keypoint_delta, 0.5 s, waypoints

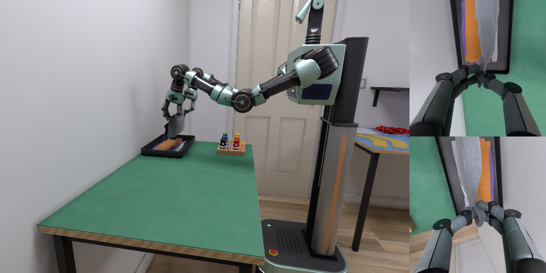R -120 188 1305, -33 94 -7, -92 -30 25, 0, tips 0 -6 142, 12 7 145, -12 8 145. L -171 187 1116, -25 94 23, 92 31 -25, 0, tips 0 6 143, 12 -5 145, -12 -6 145. Base. Camera 386, 0 24 97, 100 -2 0

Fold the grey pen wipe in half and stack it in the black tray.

R487507508473491503475486502t500517490i500486493m500486494 L492506505472493507474488506t500483490i500516492m500515493 B500500500
